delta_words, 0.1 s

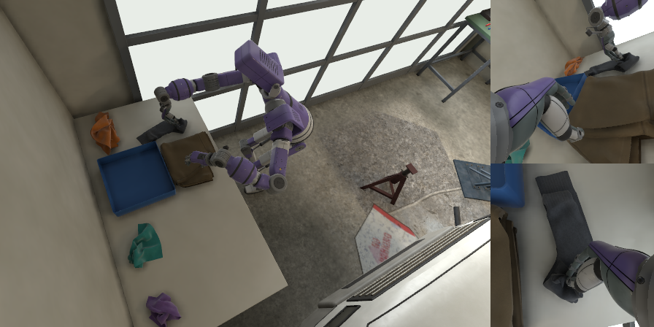R -213 1426 1010, 72 67 -14, -66 74 13, 0, tips 16 43 123, 21 57 125, 4 55 124, -13 52 122. L -66 1305 679, -16 99 5, 93 17 -31, 51, tips 15 -14 124, 21 -80 126, 4 -80 126, -12 -81 122. Base. Camera 1469, 13 87 47, 99 -15 0

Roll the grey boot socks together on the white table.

R left 5 away 1 tipaway 1 tipleft 1t502515494i499490496m500496498r500499500 L right 0 open 1t500500500i500501500m500501500r500501500 B500500500
